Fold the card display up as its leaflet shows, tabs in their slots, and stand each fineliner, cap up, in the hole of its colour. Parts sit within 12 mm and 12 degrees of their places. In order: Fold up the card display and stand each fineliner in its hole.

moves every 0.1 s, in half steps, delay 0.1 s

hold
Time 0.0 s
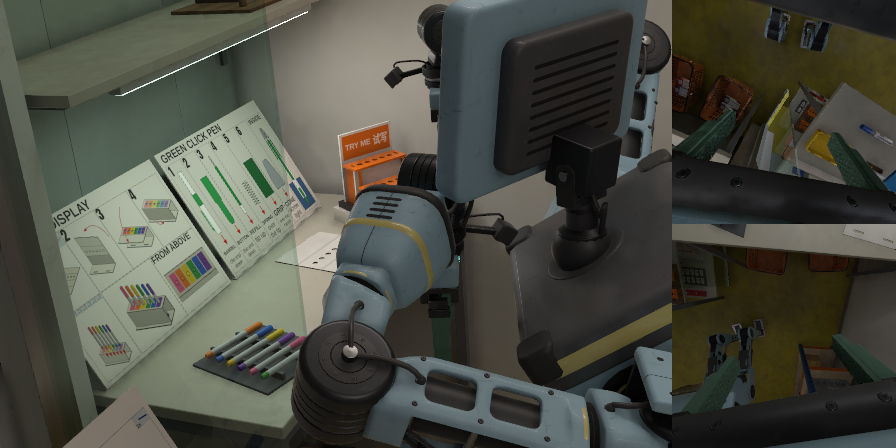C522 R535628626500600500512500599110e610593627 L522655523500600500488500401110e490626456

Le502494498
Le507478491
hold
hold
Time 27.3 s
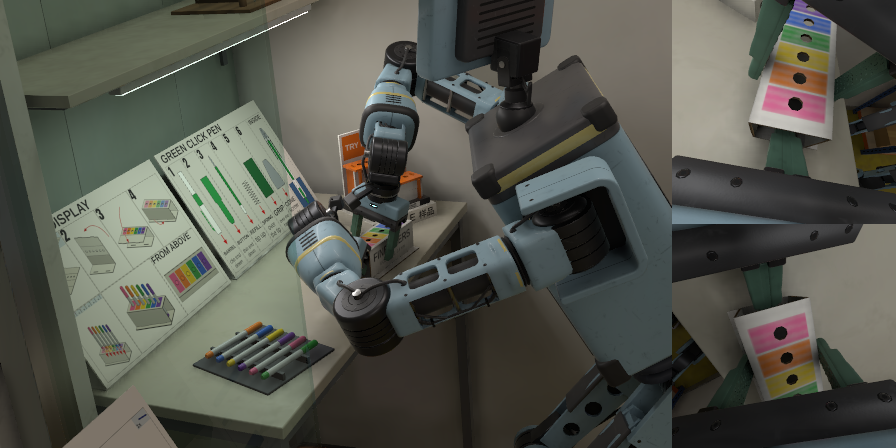C522 R499698700477596515420473553071e526620763 L495705692537572558584501445000e497676587

R493506505500500502490 L500528500494500501500
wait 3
R496502502500500500500
hold
hold
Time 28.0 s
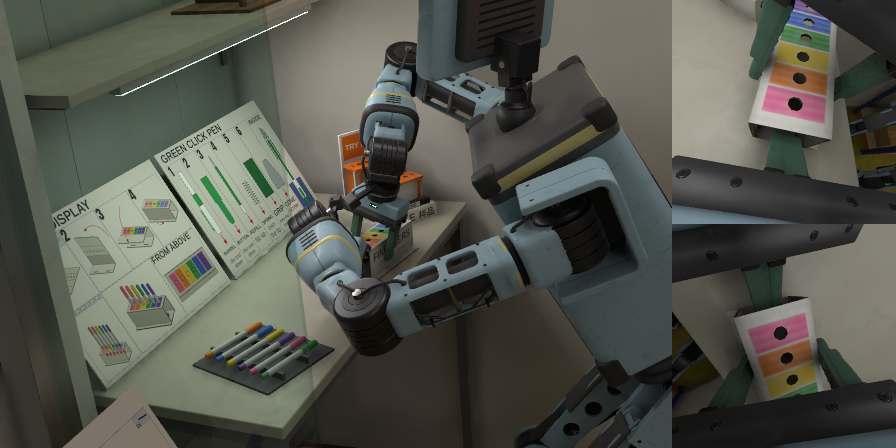C522 R499698700477596515420472553070e527620764 L495705692537573558584501445000e496676587

hold
R498502502
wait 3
R498502502500500500522 L500516500496500500500
R498492500500500500524 L500502498498500500500
R504438498 L493486489
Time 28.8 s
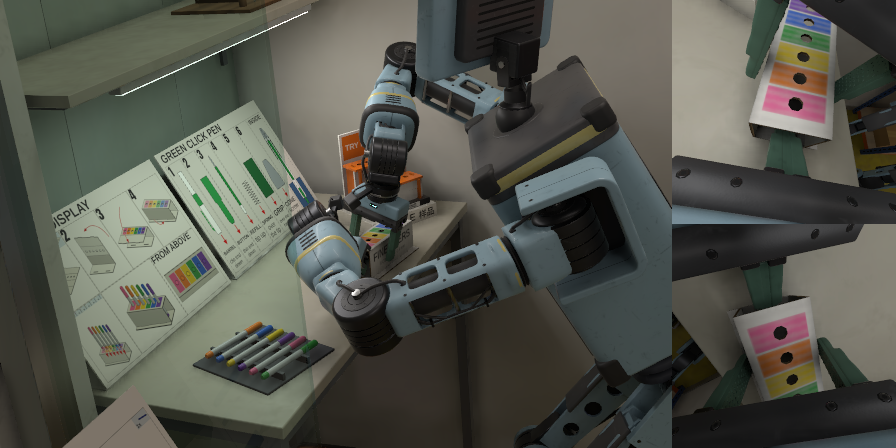C522 R499698700477596515420473553084e527620764 L495705692538573558584500445000e496676587

R506386499498500496500e540450511 L485468476
R479394527492500487500e545480535 L482458466496494500500
R443432560485500476506e536516546 L477464463488486498500
R414462585480500468500e524534543 L470476457471468492500
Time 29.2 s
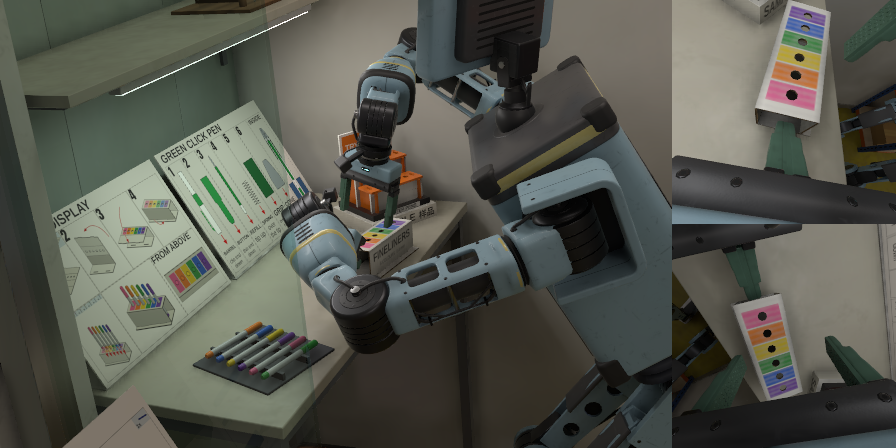C522 R496678704483598511418480554100e534614767 L492698686536574557585499448000e496673583

R403476595478500469507e503538524 L469482449456450485500
R408486588480500472500 L469486443450438486500
R419494579485500476500 L468490439450434490500
R426500572487500479503 L465492434451430494500
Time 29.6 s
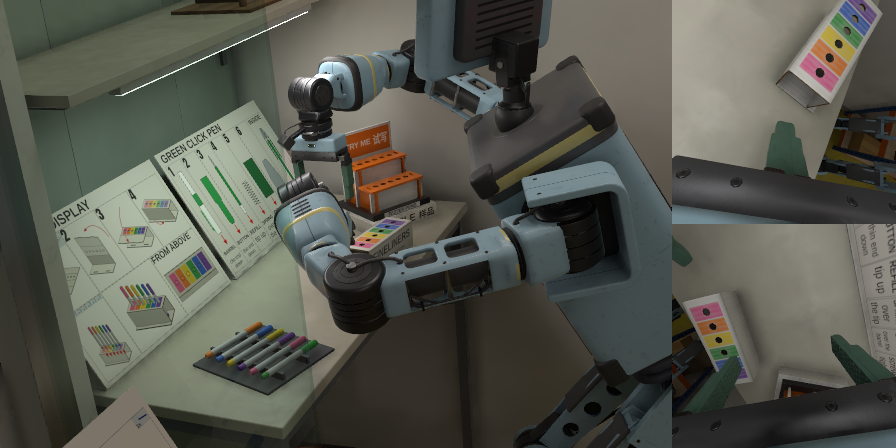C522 R476673723506600495417508555107e535621773 L485694675524587542597479488000e494662579

R439504558488500481500 L458492425451418498500
R457504540490500485500 L453492415450406504510
R480504519 L452494407453400510507
R495502505 L452496407458398517509
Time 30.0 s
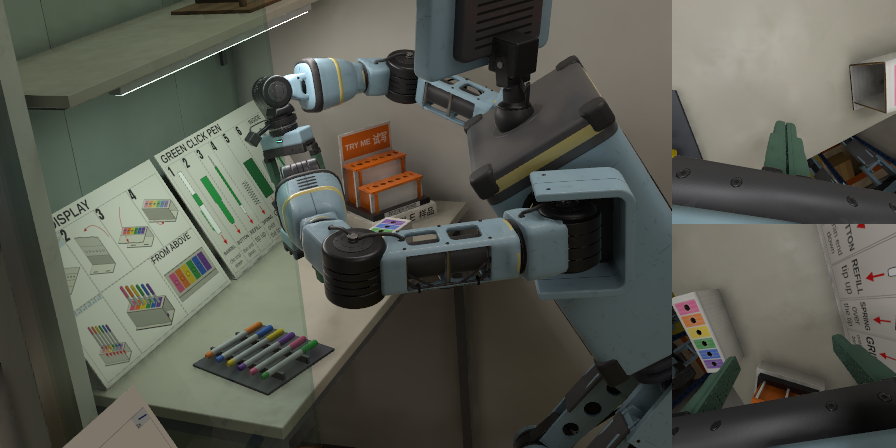C522 R465673734519597486419524553110e528625767 L475693658504599516582487555005e493649574

L452498407465396527500
L452498409470398534506
L450500409475400541500e506470487
L450502409480402549503e507474489
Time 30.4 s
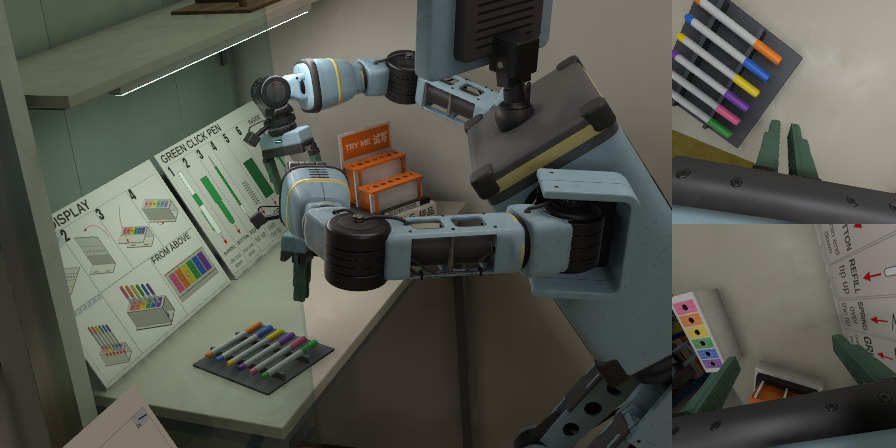C522 R465674735519597487419523553110e527625767 L465692637482597486519518597011e495640570

L453504413485404556500e507472491
L458506421490410562503e504474501
R500502500500500498500 L465510434496420565500e503470512
L473512449499436559500e502468520
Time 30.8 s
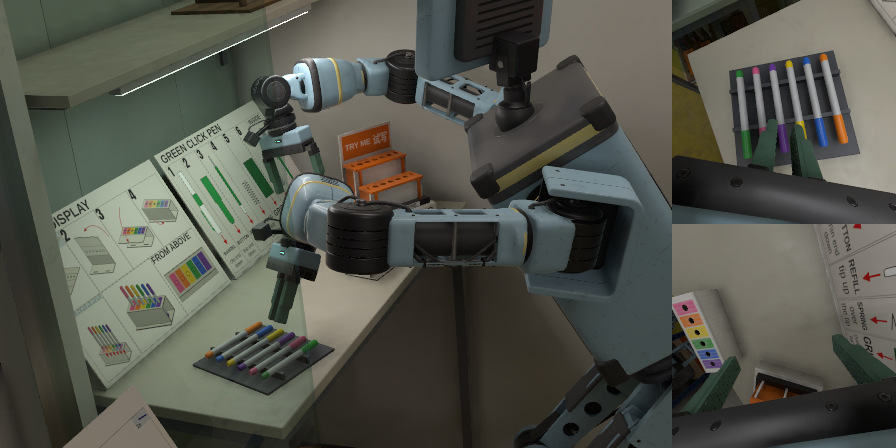C522 R465674735519597487419523554110e527625767 L455693619463582457445518582017e496634568

L482508468499460540500e502474518
L490506481499478522500e500488514
hold
L498502498500498502500
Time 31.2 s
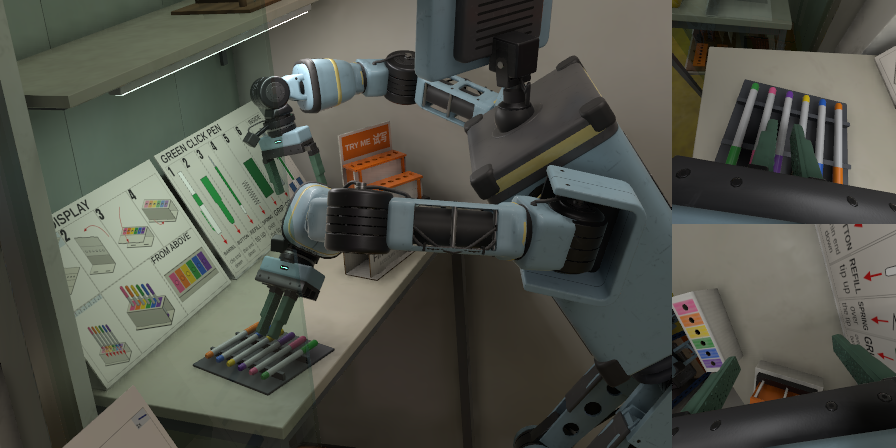C522 R465674735520597487419524554110e527625767 L451695612455571445423500563017e497629572

L500502500
hold
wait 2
R502498500
hold
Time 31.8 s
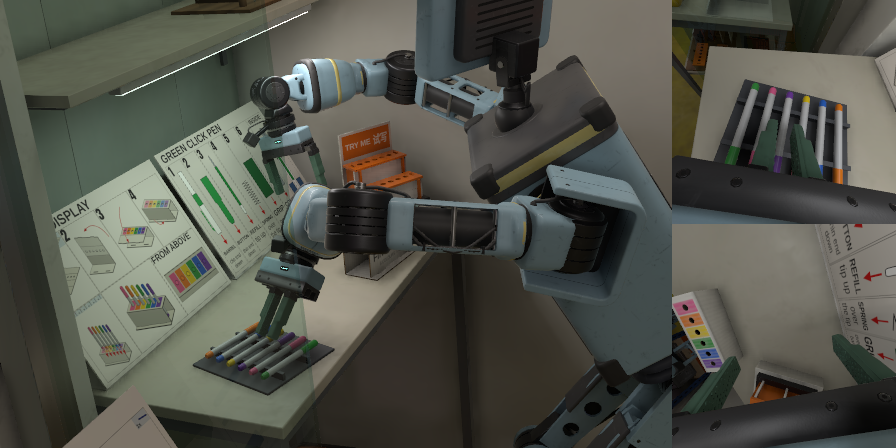C522 R465674735520597487419524554110e527625766 L451695612455571445422500563017e497630572

hold
hold
L500516504500502500500
L499530506500504500500
L499534506
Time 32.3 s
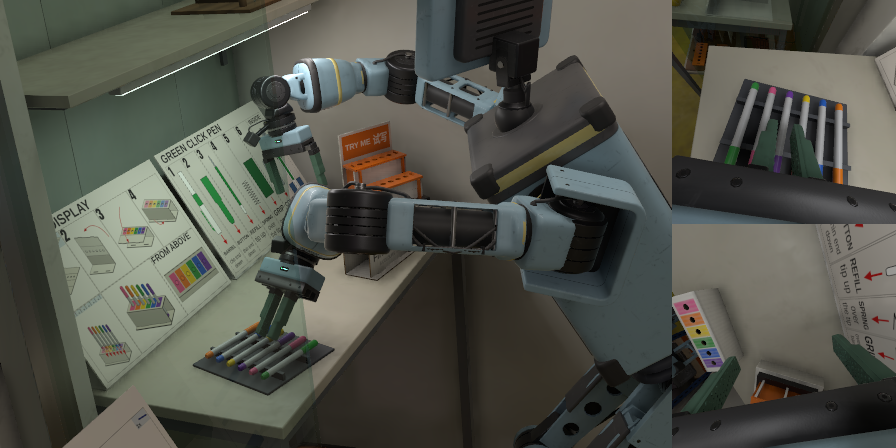C522 R465673735520597487419524553110e527625767 L451696612455571445423500564017e496630572

L500530502
L500522500
L500514500
hold
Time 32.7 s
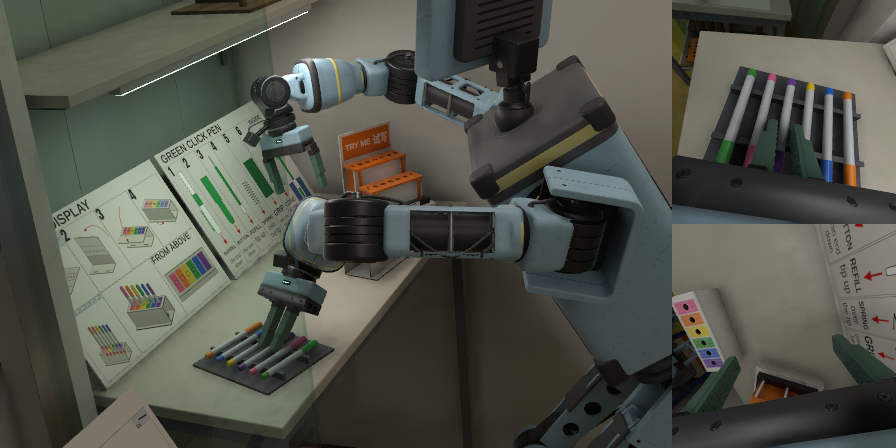C522 R465673735520597487419524554110e527625767 L451703613454571446424500565017e495634573

hold
L500500500500502500492
hold
hold
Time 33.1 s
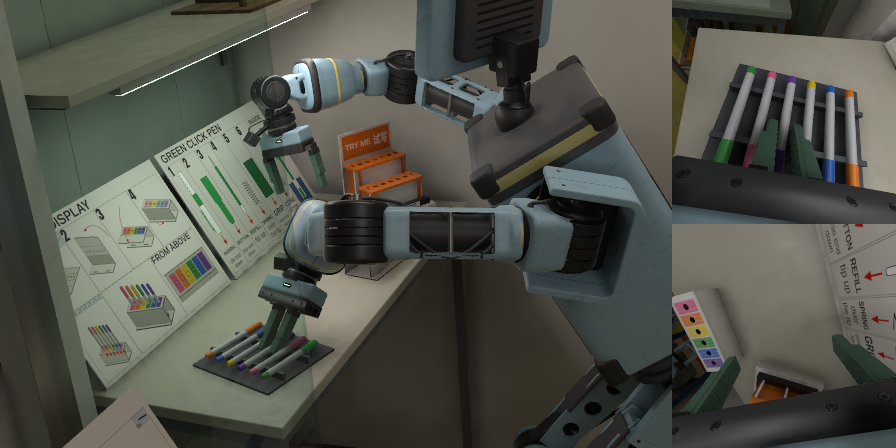C522 R465673735520597487419524554110e527625767 L451703613454571446424500565011e495634573

L500500500500500500497
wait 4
L500486500
L500472504502500500500
L508462513506500497500
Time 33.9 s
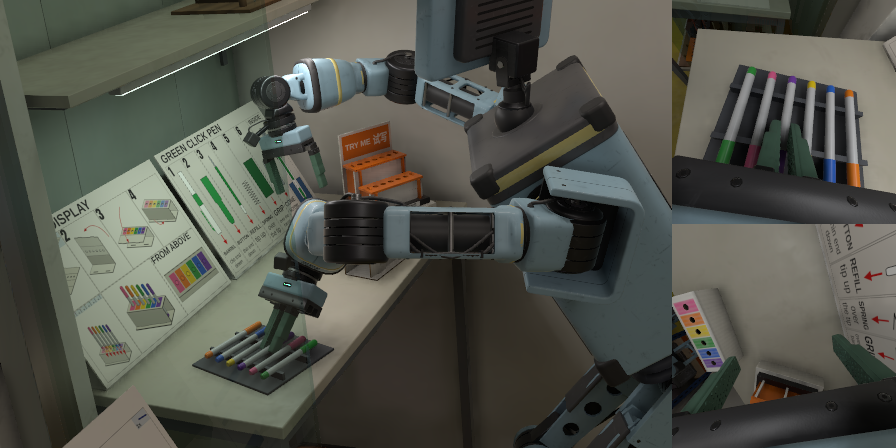C522 R465673735520597487419524554110e527625767 L451702613454571446424500565010e495634573

L518462528511500493500
L533462554524498483500
L547464583535498475500e501488510
L562464609543498470500e499490522
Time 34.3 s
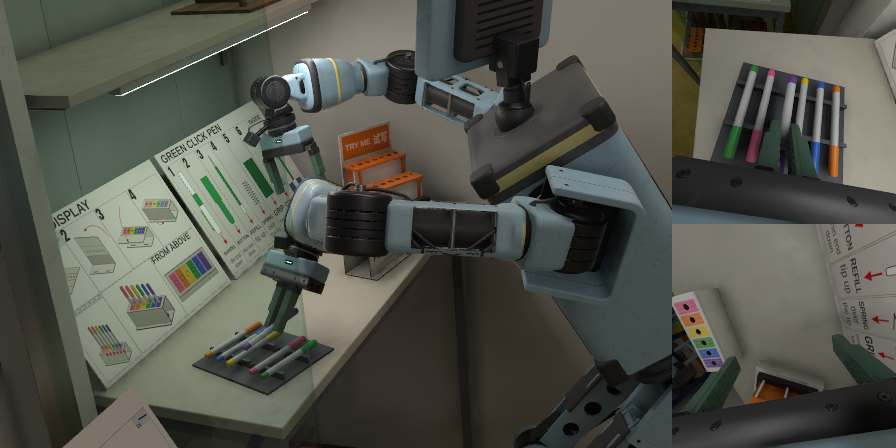C522 R465673735520597487419524554110e527625767 L455694620459579454424498565010e496630572

L575464630546498468500e494500535
L580462641548498468500e493502543
L583464645548498466500
L585464645546498464500
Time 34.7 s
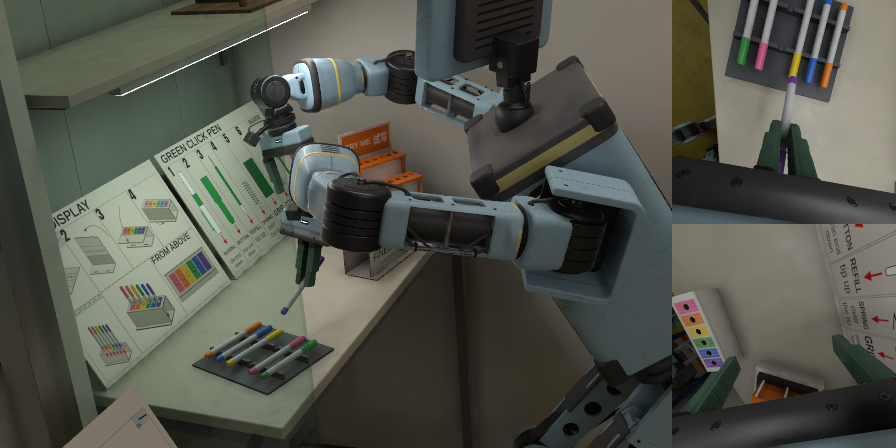C522 R465673735520597487419524554110e527625767 L470686647480596483422494562010e495629579

L585464647546498464500
L585464647546498464500
L585466647546498464500
L585468647546496464500
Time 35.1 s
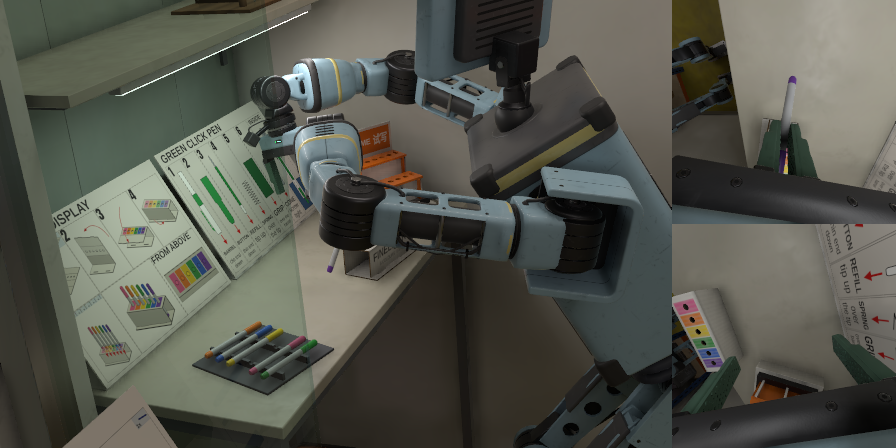C522 R465673735520597487419524554110e527625767 L489678678506598517420495559010e494634592

L582472643546496462500
L575480628544498464500
L562488607540498467500
L544496577529498476500
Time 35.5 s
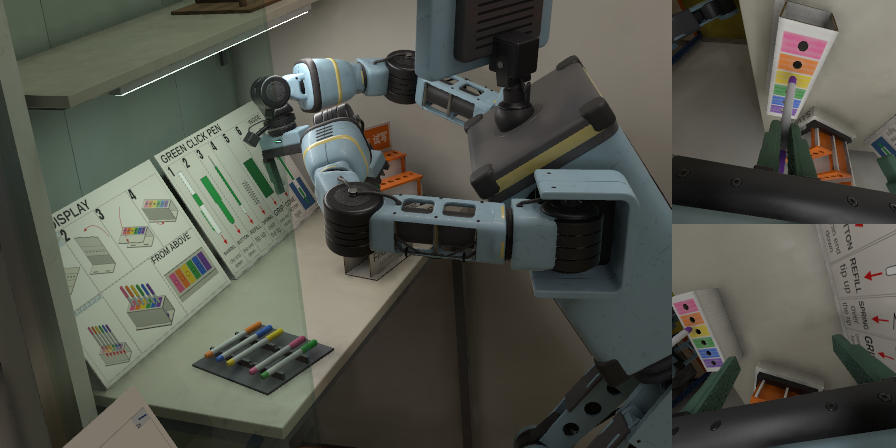C522 R465673735520597487419524554110e527625767 L507671708530583547417498556010e494643607

L528504549516498486500
L513504525
L503502508504500498500
hold
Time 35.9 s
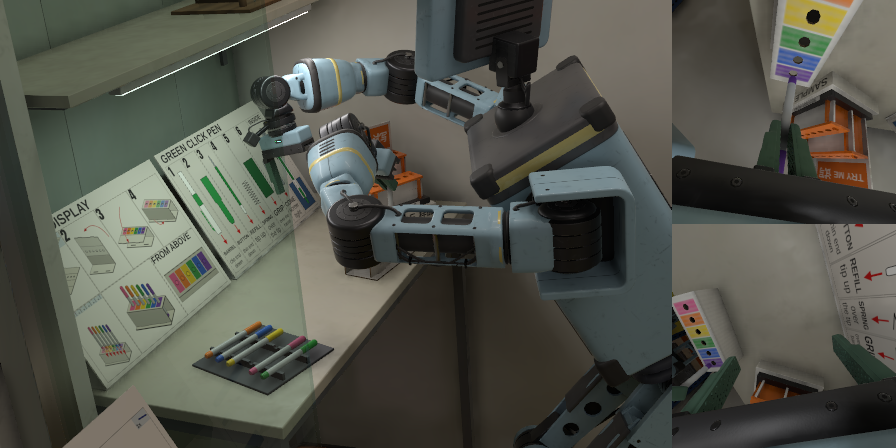C522 R465673735520597487419524554110e527625767 L514671720539571558417501555010e496650612

hold
L500504500498500500500
L502508500
L502512500
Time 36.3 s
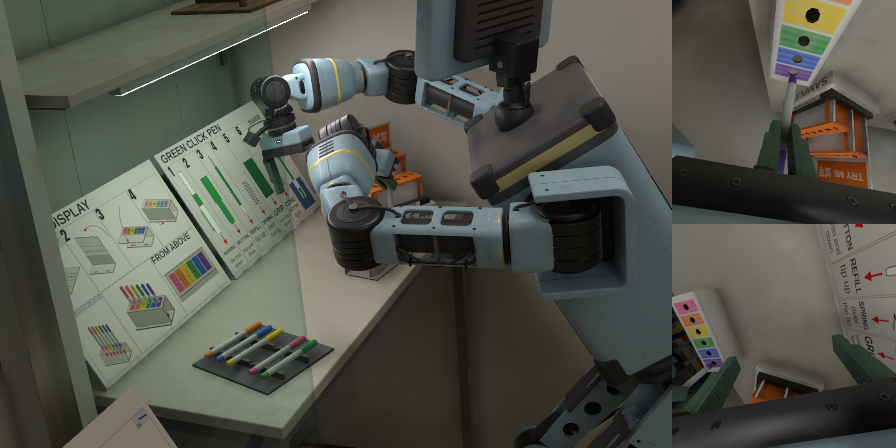C522 R465673735520597487419524554110e527625767 L513671720540571559417501555010e496651612

L500514500
L498512500
L500512500
L500508500
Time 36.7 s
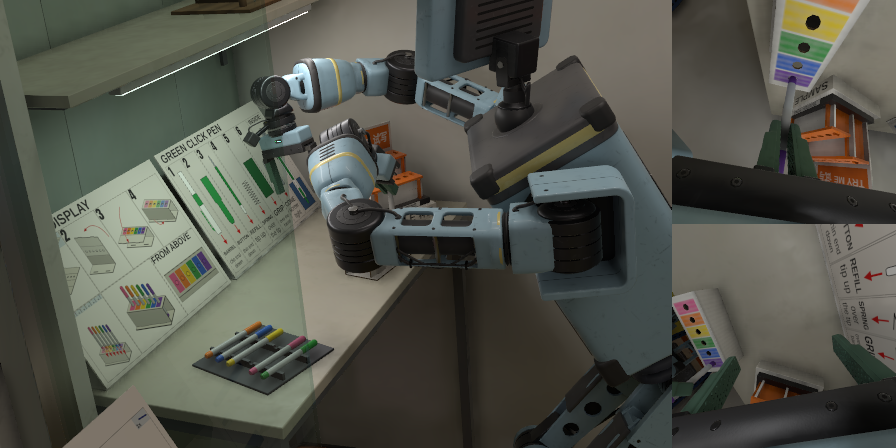C522 R465673735520597487419524554110e527625767 L514674720540571558417501556010e496652612

hold
hold
L500520500
L500542500
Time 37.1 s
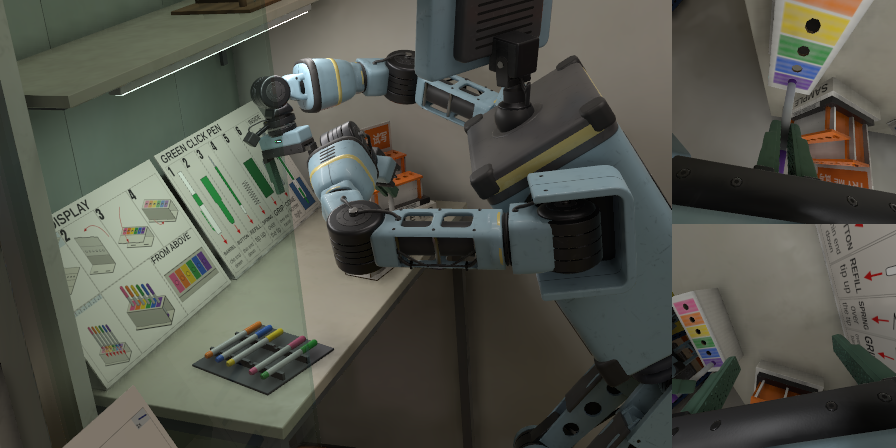C522 R465673735520597487419524554110e527625767 L514675720540571558417501556010e496653612

L500552500500500498500
L498552500
L498540500
L500526500500500500507
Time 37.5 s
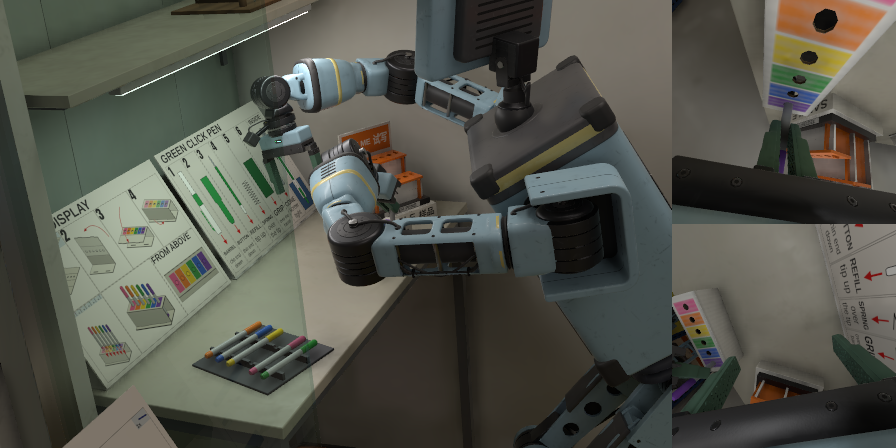C522 R465673735520597487419524554110e527625767 L514685720540571558417502556010e496659611

L502512500
hold
hold
L500500500
hold
